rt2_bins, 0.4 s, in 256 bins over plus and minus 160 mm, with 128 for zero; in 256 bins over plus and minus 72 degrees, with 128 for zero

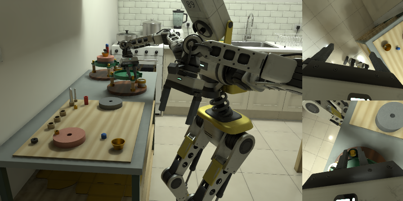R 194 -561 123, -1 57 -82, 100 3 0, 29. L 396 280 253, 30 6 -95, 21 -98 0, 110. Base. Camera 776 880 575, -41 -83 -37, -90 44 2

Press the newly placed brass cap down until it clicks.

0 128 128 137 128 128 128 188 128 128 128 128 128 128 0 128 128 128
